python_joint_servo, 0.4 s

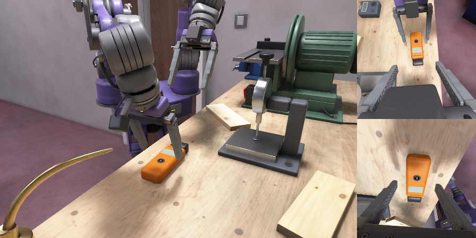R joints 4 51 92 15 99 -133, 614 -159 59, -23 26 -94, -76 -65 1, 80. L joints -16 9 102 20 57 -40, 526 -56 174, 37 -43 -82, -76 -65 0, 80. Torso joints 322. Camera 1059 -289 328, -86 33 -39, 37 93 -2
right.servo_j([0.064, 0.883, 1.613, 0.254, 1.731, -2.327])
right.gripper.move(0.080)
left.servo_j([-0.286, 0.154, 1.785, 0.346, 0.995, -0.701])
left.gripper.move(0.080)
torso.move(0.322)

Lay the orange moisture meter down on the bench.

right.servo_j([0.073, 0.897, 1.491, 0.254, 1.733, -2.336])
